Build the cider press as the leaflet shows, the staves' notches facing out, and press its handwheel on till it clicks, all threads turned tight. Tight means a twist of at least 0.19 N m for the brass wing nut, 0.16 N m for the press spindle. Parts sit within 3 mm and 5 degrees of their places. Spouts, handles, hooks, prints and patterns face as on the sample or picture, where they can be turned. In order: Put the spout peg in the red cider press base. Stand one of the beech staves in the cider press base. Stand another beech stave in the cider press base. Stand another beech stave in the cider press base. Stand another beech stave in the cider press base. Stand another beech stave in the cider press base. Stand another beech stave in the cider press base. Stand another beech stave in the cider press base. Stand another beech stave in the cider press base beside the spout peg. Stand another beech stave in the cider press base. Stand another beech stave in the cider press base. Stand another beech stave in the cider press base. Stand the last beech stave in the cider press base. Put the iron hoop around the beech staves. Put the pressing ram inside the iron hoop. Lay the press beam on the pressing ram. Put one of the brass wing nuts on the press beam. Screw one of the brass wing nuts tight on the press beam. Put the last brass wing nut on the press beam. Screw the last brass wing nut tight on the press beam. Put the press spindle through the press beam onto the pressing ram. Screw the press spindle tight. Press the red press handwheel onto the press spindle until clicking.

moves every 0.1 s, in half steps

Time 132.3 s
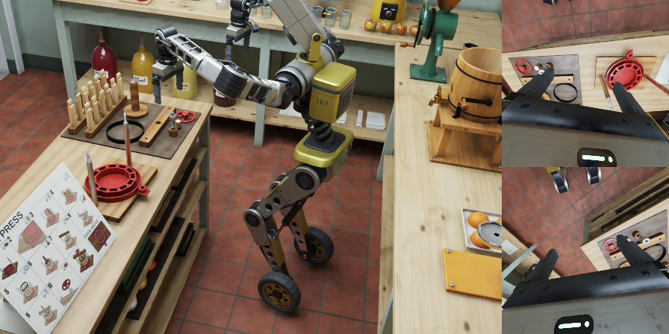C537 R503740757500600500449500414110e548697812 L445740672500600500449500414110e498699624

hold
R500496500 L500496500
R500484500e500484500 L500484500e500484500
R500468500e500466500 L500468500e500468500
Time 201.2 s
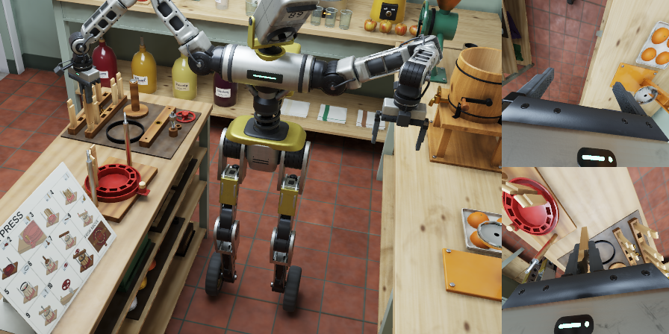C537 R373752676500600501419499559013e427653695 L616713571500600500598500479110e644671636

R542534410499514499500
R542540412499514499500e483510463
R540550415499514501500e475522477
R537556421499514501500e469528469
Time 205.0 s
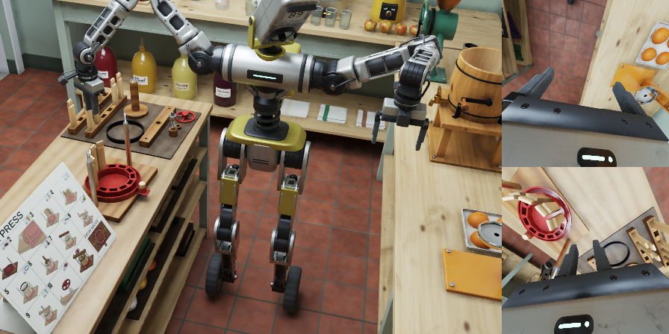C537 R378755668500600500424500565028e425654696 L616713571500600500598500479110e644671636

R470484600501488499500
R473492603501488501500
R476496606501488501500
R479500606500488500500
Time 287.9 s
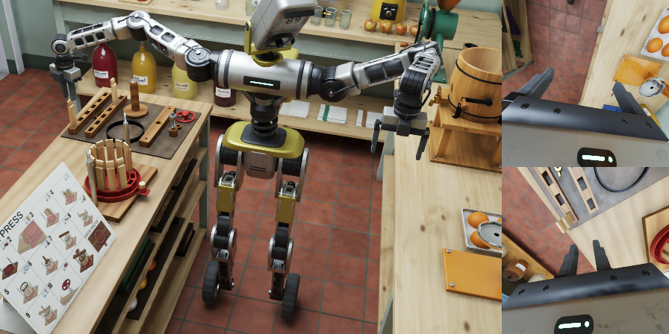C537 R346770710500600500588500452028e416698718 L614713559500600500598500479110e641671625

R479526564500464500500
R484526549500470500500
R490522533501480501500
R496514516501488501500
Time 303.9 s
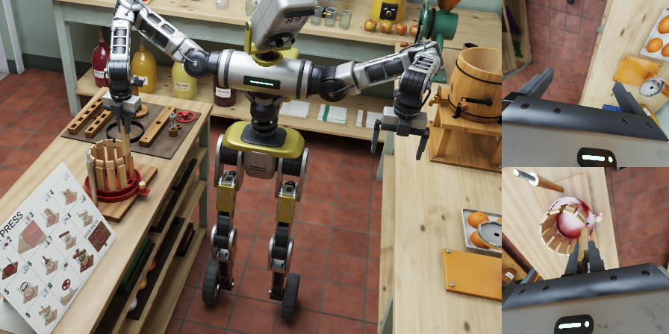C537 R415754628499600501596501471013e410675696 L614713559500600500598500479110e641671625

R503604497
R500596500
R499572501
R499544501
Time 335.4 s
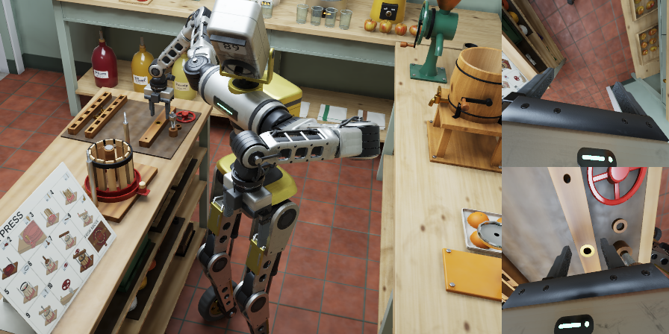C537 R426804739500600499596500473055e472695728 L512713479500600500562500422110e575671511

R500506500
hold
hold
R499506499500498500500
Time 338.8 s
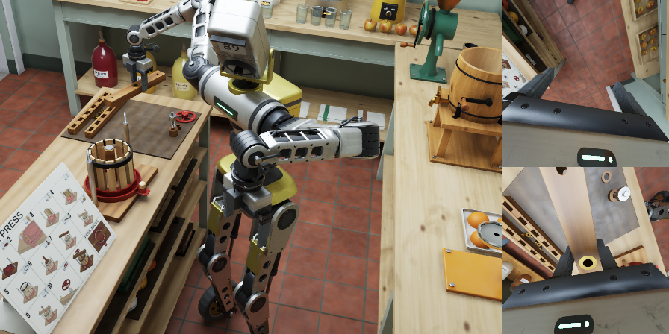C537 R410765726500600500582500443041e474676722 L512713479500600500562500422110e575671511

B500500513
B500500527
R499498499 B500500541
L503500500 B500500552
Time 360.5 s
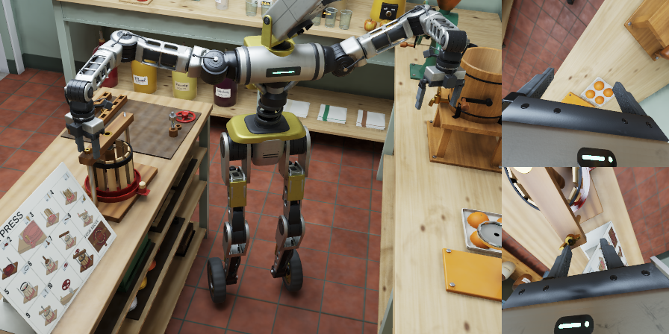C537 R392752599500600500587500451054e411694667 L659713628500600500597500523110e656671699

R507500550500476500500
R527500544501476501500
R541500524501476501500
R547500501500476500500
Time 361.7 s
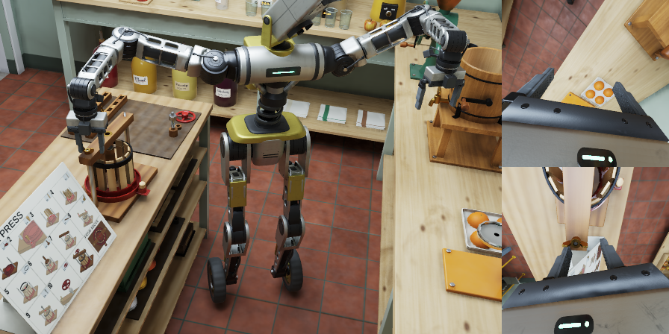C537 R393752603500600500600500503054e411693672 L659713628500600500597500523110e656671699

R506500551500476500500
R527500541500478500500
R540500520500478500500
R542500500500476500500
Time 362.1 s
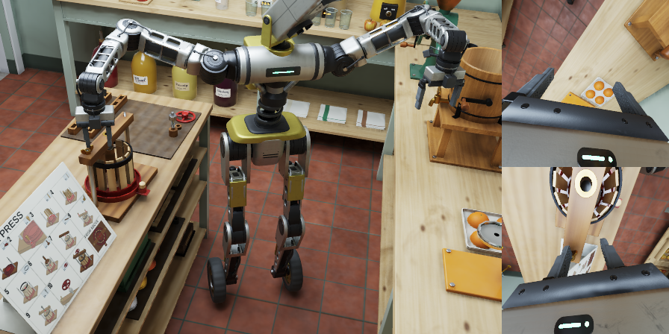C537 R399752610500600500598500520054e413690680 L659713628500600500597500523110e656671699

R533500479500476500500
R514500463501476499500
R490502462501476499500
R469502472500476500500
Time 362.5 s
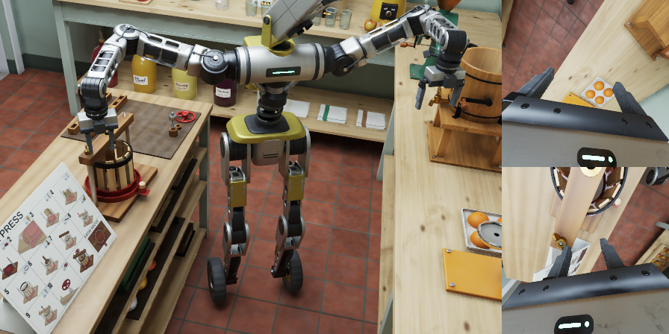C537 R400753603500600501593499538053e411692675 L659713628500600500597500523110e656671699

R455500494499476501500
R452500514499476501500
R465500535500476500500
R482500549500476500500
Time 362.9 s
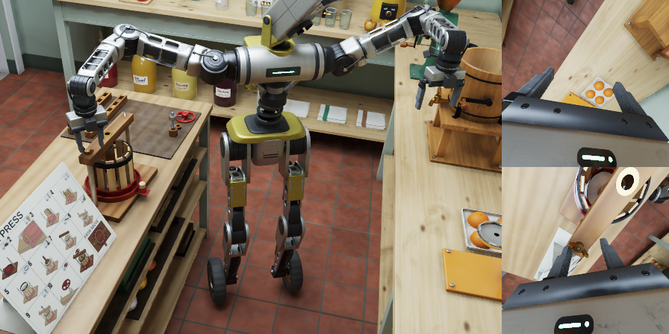C537 R392753607500600500584500554054e411692676 L659713628500600500597500523110e656671699

R506500548500476500500e508494548
R527500538500476500500
R538502516500476500500
R540500494500476500500
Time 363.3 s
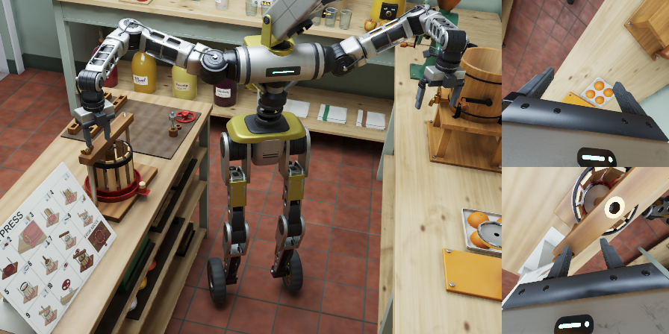C537 R396753614500600500575500567054e413691684 L659713628500600500597500523110e656671699

R525500475501476499500
R507500462501476499500
R484502462500476500500
R469502469500476500500
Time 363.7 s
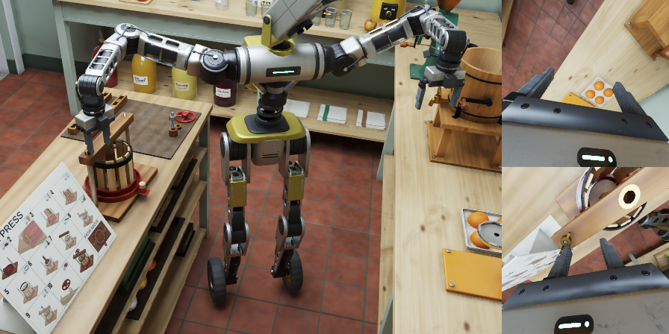C537 R397753607500600501560499580053e412692678 L659713628500600500597500523110e656671699

R480500472500476500500
R493504476500476500500
R480510492499476501500
R459514504499478501500
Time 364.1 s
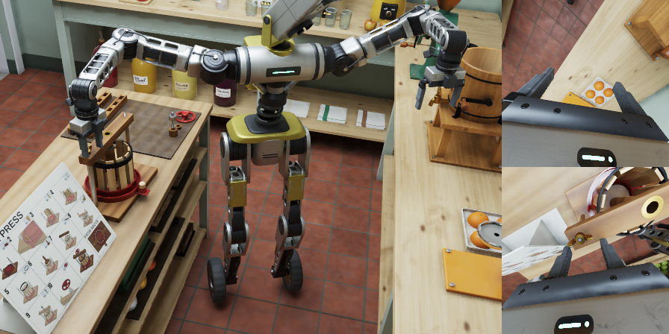C537 R393754603500600500544500590054e411694673 L659713628500600500597500523110e656671699

R466510506500486500500
R487504501
hold
hold
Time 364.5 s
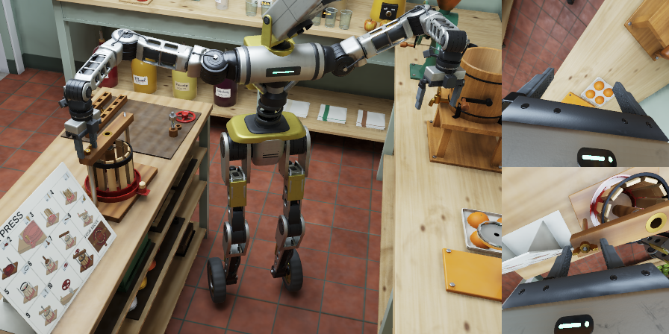C537 R390755604500600500541500591054e411695673 L659713628500600500597500523110e656671699

R499500501500500500460
R499500499500500500460
R500500500500500500460
R500500500500500500490
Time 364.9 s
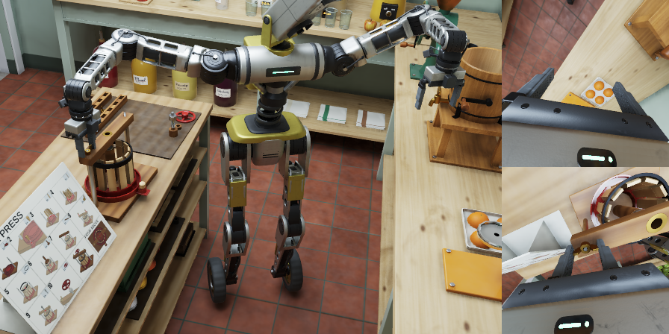C537 R390755604500600500541500591043e411695673 L659713628500600500597500523110e656671699

R500500500500508500490
R500500500500542500490
R500500500500580500500
R500500500500600500500
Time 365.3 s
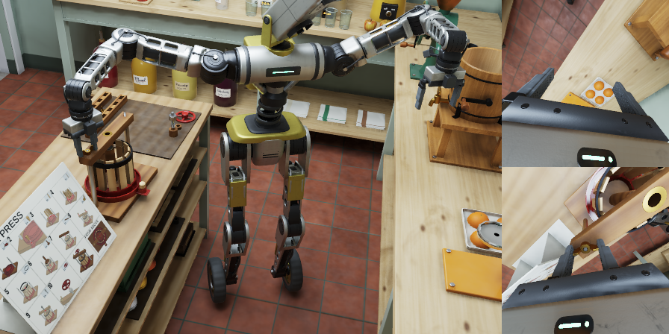C537 R390755604500600500566500575043e411694673 L659713628500600500597500523110e656671699

R500500500500604500500
R500500500500604500500
R500500500500600500500e500500500
R500500500500584500500
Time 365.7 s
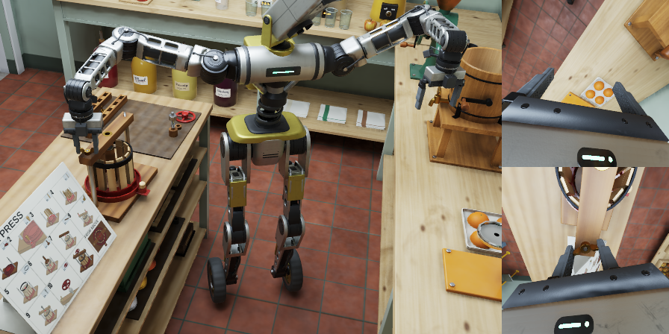C537 R390755604500600500600500501043e411693673 L659713628500600500597500523110e656671699

R499500499500568500500
R499500499500560500500
R499500499500554500500
R499500499500536500500
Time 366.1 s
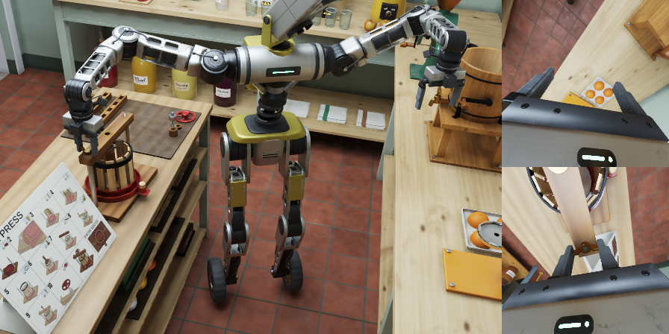C537 R390755604500600500593500463043e411693672 L659713628500600500597500523110e656671699

hold
hold
R499500501500504500513
hold
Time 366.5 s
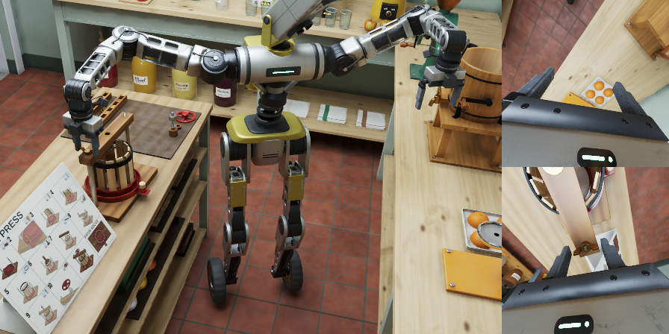C537 R390755604500600500592500460056e411692672 L659713628500600500597500523110e656671699

R500500500
hold
R500498500
R500490500
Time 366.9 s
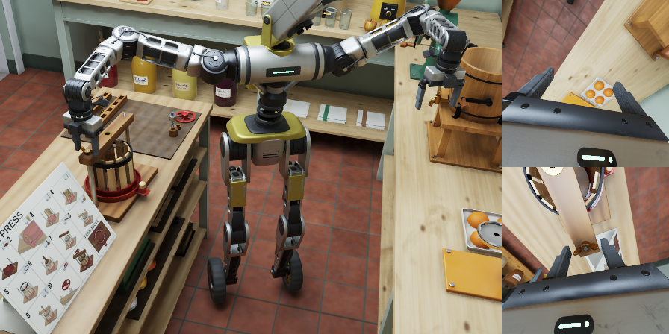C537 R390755604500600500591500459056e411692672 L659713628500600500597500523110e656671699

R500480500500502500500
R500466506500504500500
R496458516500508500500
R489466540500514500500
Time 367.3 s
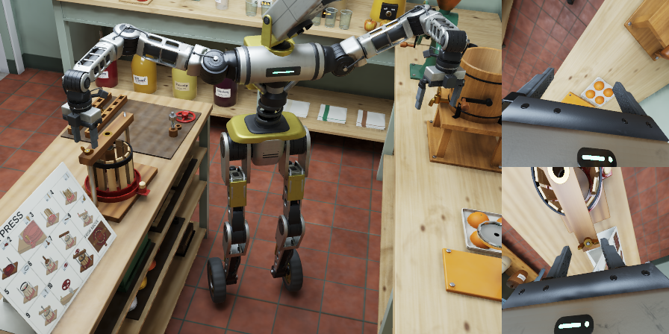C537 R389748606500600500589500455056e411691674 L659713628500600500597500523110e656671699

R483482562500520500500
R483498571500522500500
R483506565500520500500
R489508548500516500500
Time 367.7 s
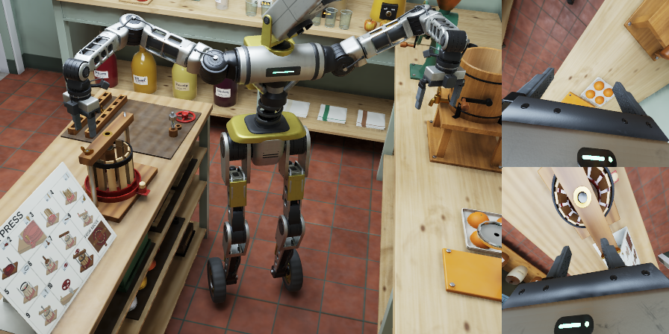C537 R386747619500600500582500443056e414687685 L659713628500600500597500523110e656671699

R493506530
R496504513500504500500
hold
R500500500
hold
B500500499
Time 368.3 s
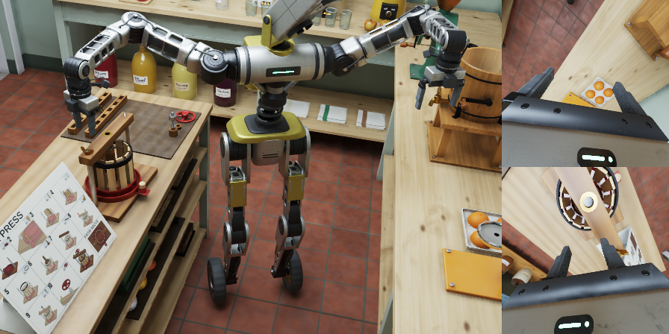C537 R385748623500600500580500440056e416687688 L659713628500600500597500523110e656671699

B500500491
B500500477
R499500501 L499500499 B500500461
B500500448
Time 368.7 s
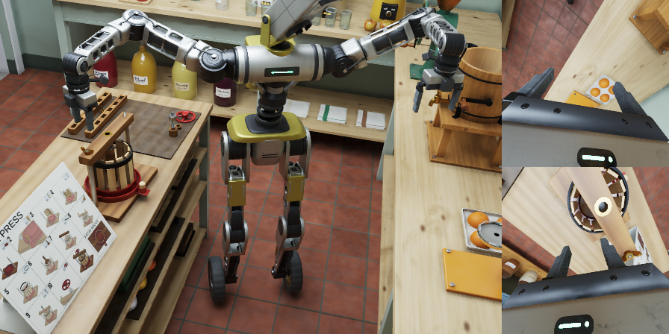C537 R381748633500600500576500435056e416687696 L655713620500600500599500517110e656671691

R499500501 L499500499 B500500438
R499500501 L499500499 B500500431
B500500429
B500500432
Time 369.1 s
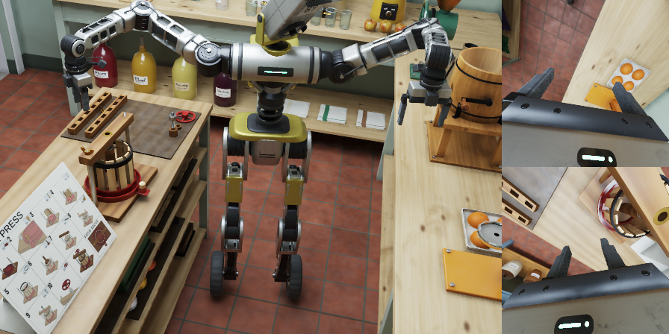C537 R372748665500600500561500421056e419687719 L638713597500600500600500497110e653671667

B500500439
B500500449
B500500462
R501500499 B500500478
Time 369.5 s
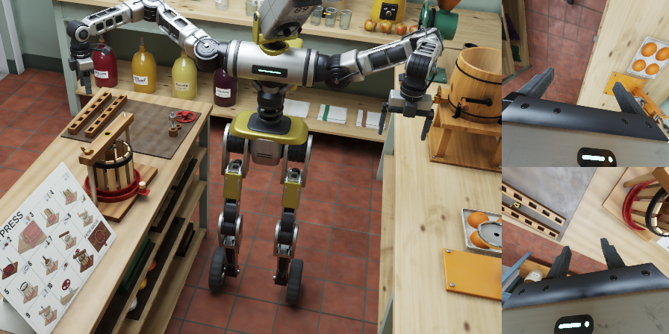C537 R369748691500600500548500412056e424687737 L622713582500600500598500482110e648671648

L501500501
R501500496 L504500501
R500500497
L500500500
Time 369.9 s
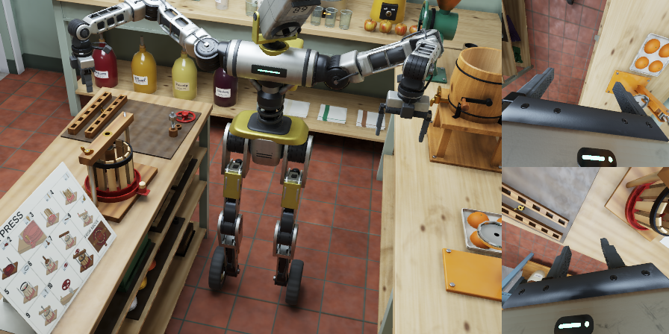C537 R370748692500600500547500412056e425687739 L621713581500600500598500480110e648671647

hold
hold
hold
R499506513500504500469
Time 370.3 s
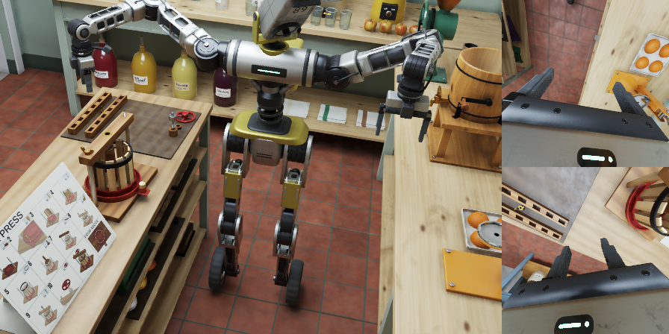C537 R369748692500600500547500412056e425687739 L621713581500600500598500480110e648671647

R497514528500510500500
R494524551500518500500
R491534571500524500500
R491544585500530500500
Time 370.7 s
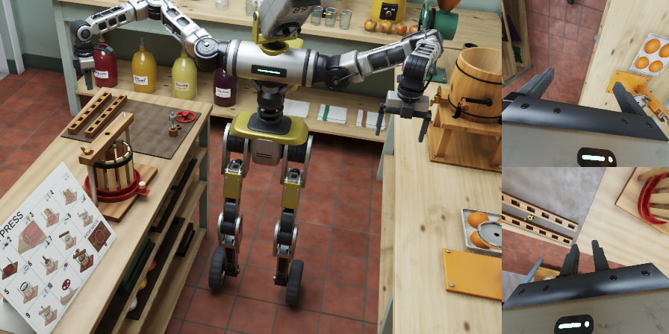C537 R368754705500600500534500406025e428687742 L621713581500600500598500480110e648671647

R491550591500536500500
R490552592500538500500
R490552589500536500500
R490554586500536500500
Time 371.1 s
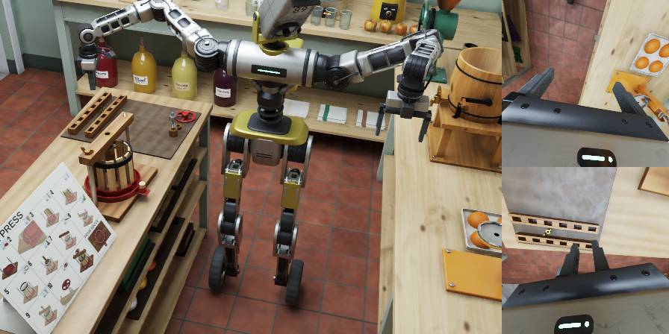C537 R366764722500600500510499400025e432690747 L621713581500600500598500480110e648671647

R490556583501536501500
R490558581501538501500
R491560579500538500500
R491564576500536500500
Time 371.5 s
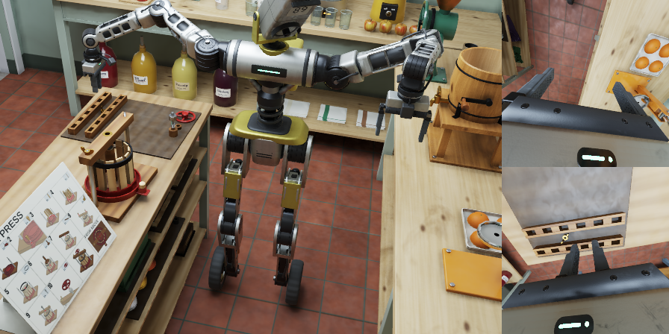C537 R364778742500600499478499402025e432697748 L621713581500600500598500480110e648671647

R490568575501536501500
R493574572503536500500
R493580566500536500500
R493582552500534500500
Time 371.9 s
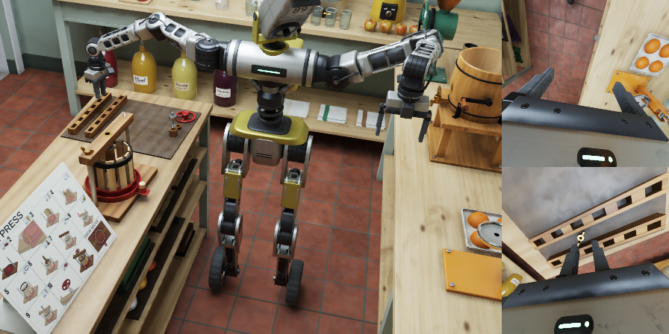C537 R363793755500600500456500410025e429709747 L621713581500600500598500480110e648671647

R494578537501528501500
R496560521501520501500
R499538510501512499500e494544483
R500518503501506499500
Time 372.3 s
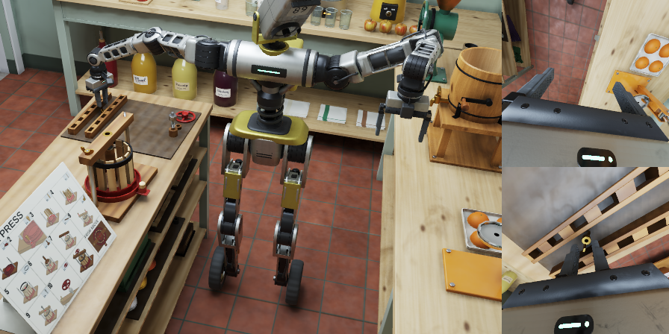C537 R362806761500600500442500419025e426722742 L621713582500600500598500480110e648671647

hold
R501500501
hold
hold
R497508497499498501500
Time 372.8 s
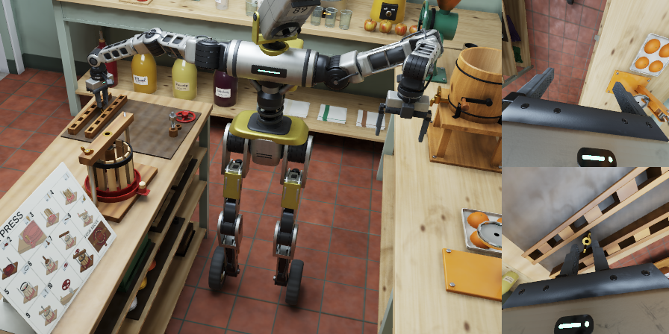C537 R362807761500600500441500419025e426723742 L621713581500600500598500480110e648671647

R499516496
R499526496e500528489
R499530499e500536483
R500528500e499532484
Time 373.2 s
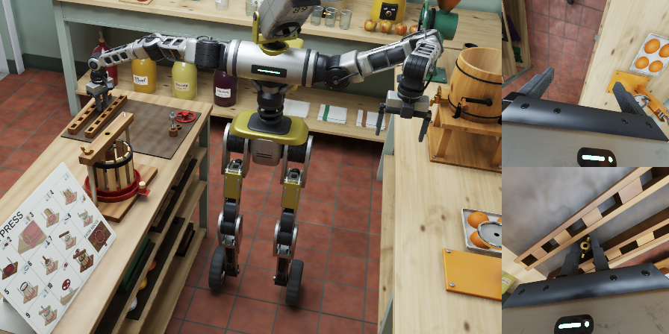C537 R362812760500600499442499419025e425728740 L621713581500600500598500480110e648671647

R500520500e499522487
R500510500e500512492
hold
hold
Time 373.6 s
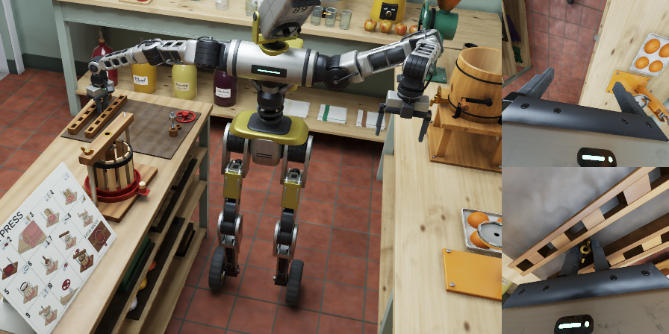C537 R362814760500600500442500419025e425731738 L621713581500600500598500480110e648671647

R500502500500500500475
hold
hold
hold
R499498499
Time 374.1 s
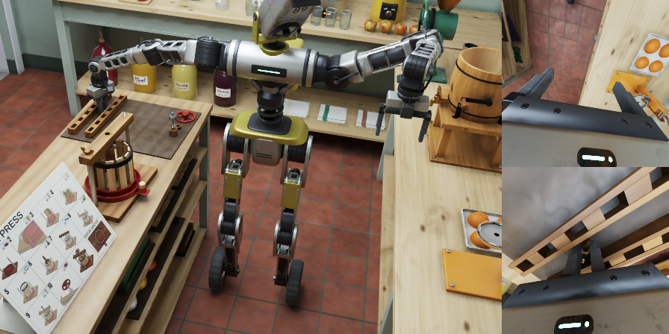C537 R362814760500600500442500419017e425732738 L621713581500600500598500480110e648671647

R499486499500498500500
R501470496500496500500
R508446486500490500500
R516426470500484500500
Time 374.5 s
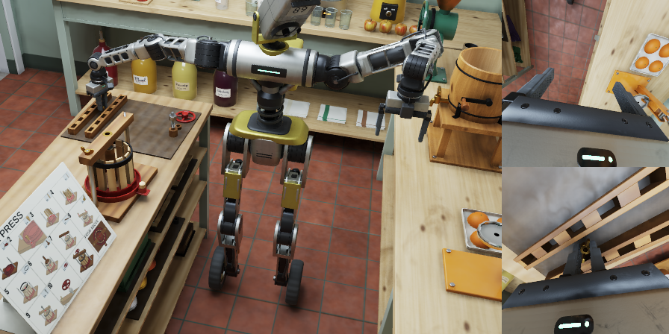C537 R362808759500600500445500416017e428726743 L620713582500600500598500480110e648671647

R524418453500482500500
R530420436500480500500
R534426426500478500500
R537430421499476499500e531454525
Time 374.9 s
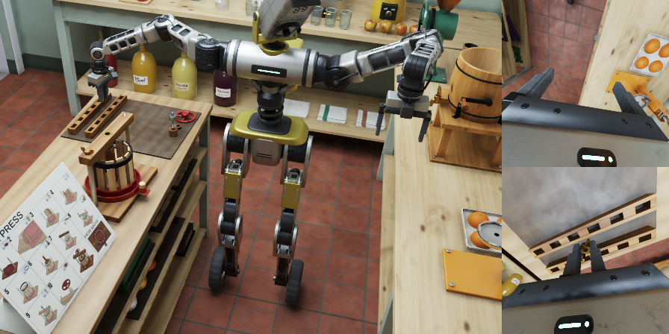C537 R368791746499600501458500409017e436711753 L621713581500600500598500480110e648671647

R538436419499476499500
R540440418499476499500
R540444415499476499500
R541446414499476499500
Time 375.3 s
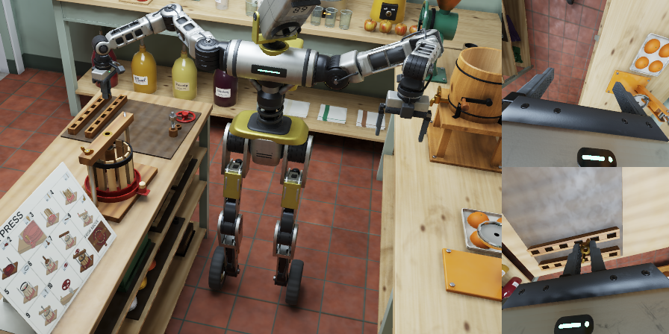C537 R376779731499600501473500404017e441702756 L621713582500600500598500480110e648671647

R541448414499476499500
R540450412499476499500
R541452411499476499500
R541454411499476499500
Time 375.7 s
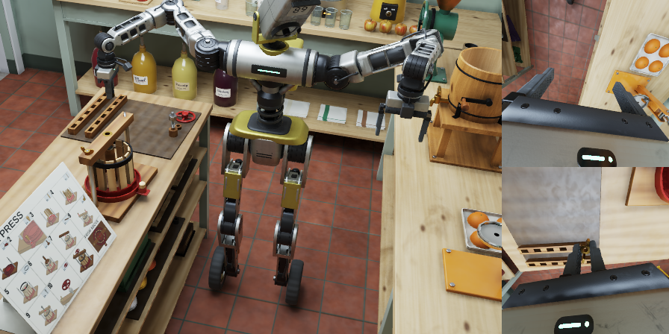C537 R384768712500600500491500400017e441696754 L621713582500600500598500480110e648671647

R541454411500476500500e479490484
R542456410500476500500e472496480
R542458410499476499500e466500477
R544462408499476499500
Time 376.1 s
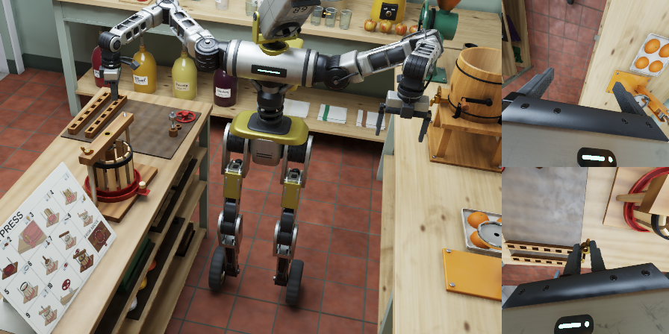C537 R395757691500600500511500401017e435695750 L621713581500600500598500480110e648671647

R542464407499478499500
R544468408500480500500
R542474412500480500500
R538484419499482499500
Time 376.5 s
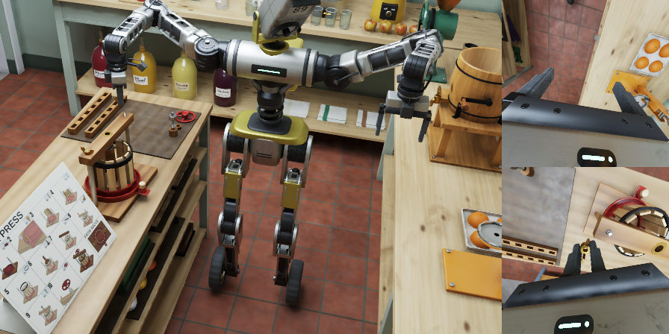C537 R404750671499600500527500404017e424694740 L621713581500600500598500480110e648671647

R527496442499488499500
R516506465500492500500
R506508486
R501504496
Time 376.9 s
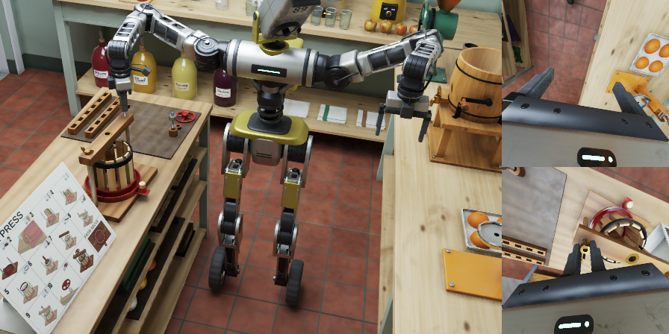C537 R408750662500600500533500406017e418695733 L621713581500600500598500480110e648671647

hold
hold
R501502501499504501500
R501506501499506501500
R501514501499506501500
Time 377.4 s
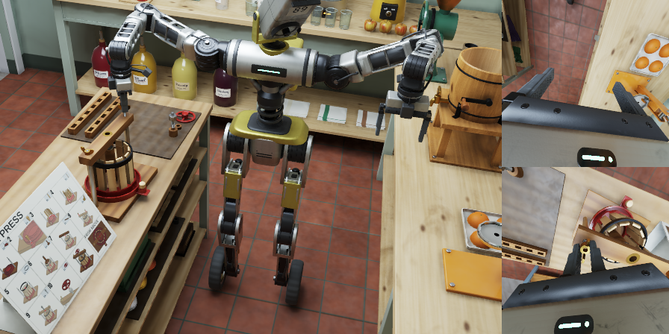C537 R408751662499600499531500405017e418695734 L621713581500600500598500480110e648671647

R501520501e501506504
R499520501500502500500
R500516500
R500510500
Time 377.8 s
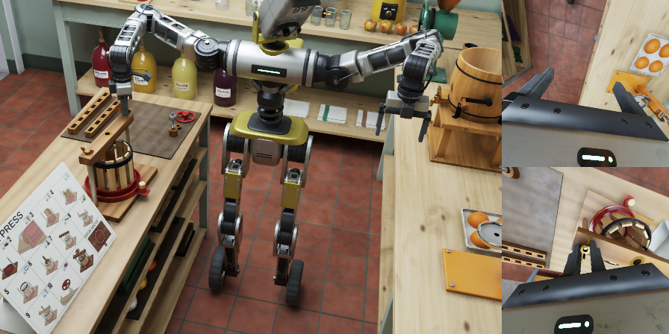C537 R408754662499600499529499404017e418696734 L621713581500600500598500480110e648671647

hold
hold
R500504500500540500500
R500504500500578500500
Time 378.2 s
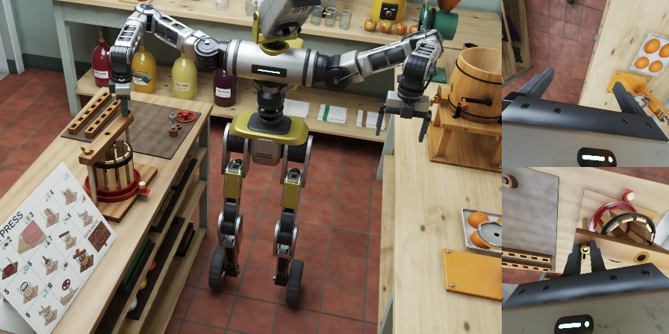C537 R408755662499600499518499402017e418696734 L621713582500600500598500480110e648671647

R499504501500594500500
R499504501499594499500e501498501
R499504501500594500500
R499504501500590500537
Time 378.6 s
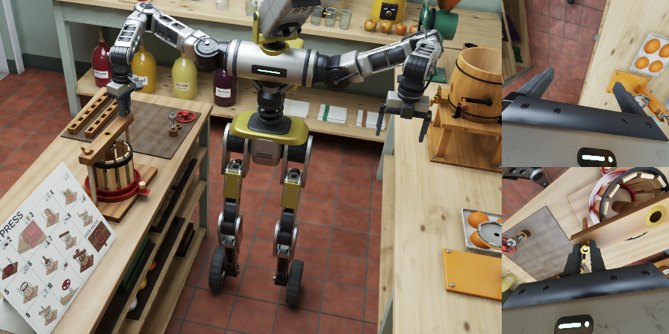C537 R408755662498600500445499416018e418694733 L621713581500600500598500480110e648671647

R499504501500558500500
hold
hold
R501496499
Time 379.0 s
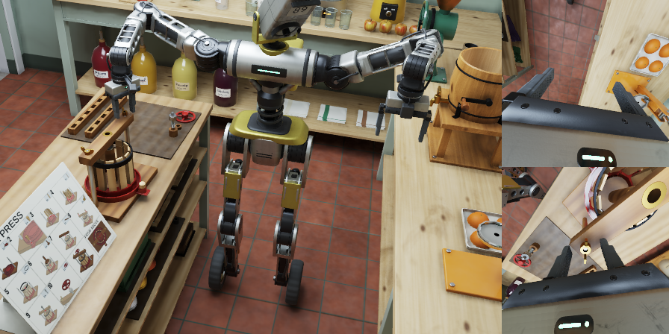C537 R408755662499600500431499427054e418694733 L621713581500600500598500480110e648671647

R501486490499498499500
R500476480
R497482463499498499500
R493494453500496500500
